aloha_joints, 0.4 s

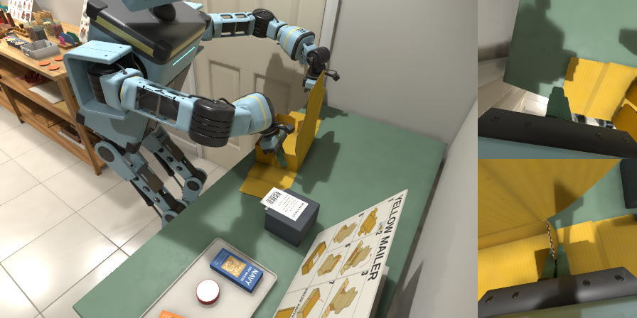R joints 115 19 -112 102 -126 73 -76, 537 -67 33, 46 -8 -88, -17 -99 0, 2. L joints 114 47 -101 79 -89 77 -157, 576 345 55, -1 0 -100, -16 -99 0, 0. Torso joints 402. Base. Camera 626 -886 715, -23 74 -64, 96 29 0
[1.987, 0.828, -1.764, 1.385, -1.562, 1.343, -2.739, 0.00, 2.007, 0.324, -1.950, 1.779, -2.200, 1.281, -1.320, 0.02, 0.402, 0.000, 0.000, 0.000]

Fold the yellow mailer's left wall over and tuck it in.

[1.912, 0.864, -1.757, 1.343, -1.464, 1.233, -2.820, 0.00, 1.986, 0.364, -1.944, 1.790, -2.221, 1.217, -1.319, 0.00, 0.401, 0.000, 0.000, 0.000]
